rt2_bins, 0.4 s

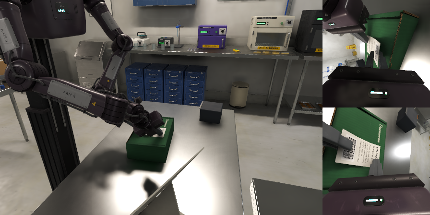R 537 -68 94, 26 64 -73, 81 27 52, 0. L 447 -52 99, 81 10 -57, -57 -6 -82, 13. Base. Camera 763 -754 544, -27 86 -42, 96 30 -1

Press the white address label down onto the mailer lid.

0 128 128 129 128 128 128 255 111 126 136 125 151 127 224 128 128 128
